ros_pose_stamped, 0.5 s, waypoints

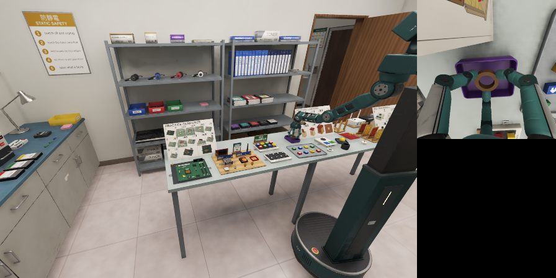R 620 111 45, 0 0 -100, -91 42 0, 40, tips 0 -28 153, 24 14 152, -25 15 153. Base. Camera -782 1083 810, 88 -9 -46, -11 -99 -2
pose: {position: {x: 0.6202, y: 0.1115, z: 0.0445}, orientation: {x: 0.538, y: -0.843, z: -0.001, w: 0.001}}
gripper: {position: 0.0398}
thumb: {thumb_x: 0.0000, thumb_y: -0.0275, thumb_z: 0.1529}
index: {index_x: 0.0241, index_y: 0.0139, index_z: 0.1520}
middle: {middle_x: -0.0253, middle_y: 0.0146, middle_z: 0.1525}
base: {forward: 0.0000, left: 0.0000, turn_left: 0.000}

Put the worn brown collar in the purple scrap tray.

pose: {position: {x: 0.6203, y: 0.1116, z: 0.0234}, orientation: {x: 0.538, y: -0.843, z: 0.000, w: -0.001}}
gripper: {position: 0.0413}
thumb: {thumb_x: 0.0000, thumb_y: -0.0288, thumb_z: 0.1531}
index: {index_x: 0.0253, index_y: 0.0145, index_z: 0.1521}
middle: {middle_x: -0.0265, middle_y: 0.0152, middle_z: 0.1527}
